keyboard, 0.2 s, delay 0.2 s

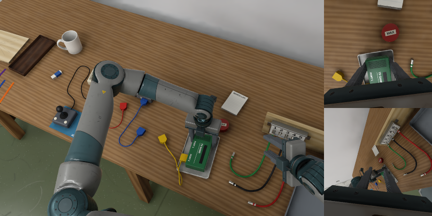R 238 1029 503, -28 65 71, 3 74 -67, 44. L 37 1270 653, 0 100 0, 94 0 -34, 77. Camera 2090, -9 84 54, 99 10 0

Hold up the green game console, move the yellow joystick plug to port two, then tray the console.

L> z15
